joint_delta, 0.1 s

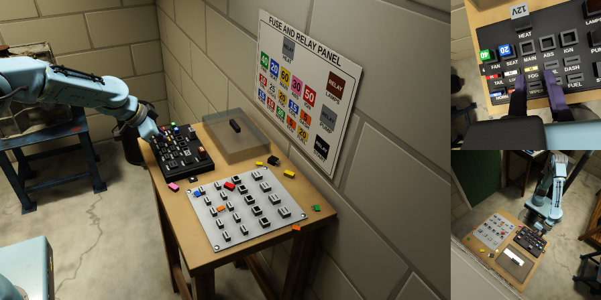R joints -21 22 15 104 -63 38 65, 572 250 918, 61 -1 -79, -2 -100 0, 23. Torso joints 353. Base. Camera 425 -567 1509, 31 71 -63, 92 -40 0

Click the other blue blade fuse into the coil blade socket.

R458508458471490603583503 B500500500
